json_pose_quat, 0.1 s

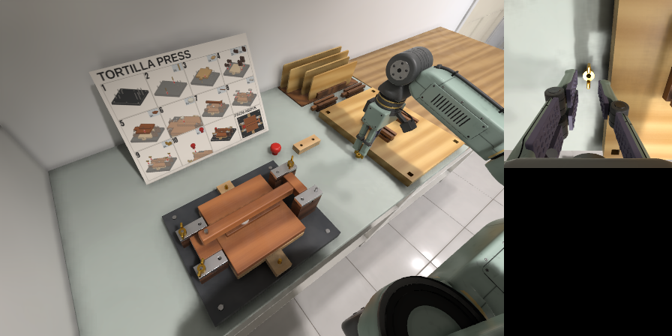R 661 -257 935, 0 0 -100, 32 -95 0, 24. Base. Camera 261 218 1444, 60 -19 -78, -26 -96 3
{"arm": {"position": [0.661, -0.257, 0.935], "rotation": [0.001, -0.987, -0.162, 0.001], "gripper": 0.024}, "base": [0.000, 0.000, 0.000]}

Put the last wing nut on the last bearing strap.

{"arm": {"position": [0.662, -0.257, 0.934], "rotation": [0.001, -0.987, -0.160, 0.001]}}
